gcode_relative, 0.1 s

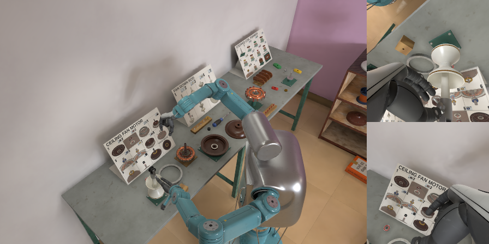R 565 -136 377, 12 32 -94, 79 -60 -10, 31, tips 15 15 124, 15 79 125, 7 44 74. L 571 72 221, 82 -57 0, 32 45 84, 22, tips 15 -28 124, 23 -66 126, 6 -65 125. Base. Camera 292 901 1488, 12 -70 -70, -99 -13 -4

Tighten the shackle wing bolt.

T2 G91 G1 X0.1 Y0.3 Z0.2 A-9.3 B6.5 C-0.5 S22.2
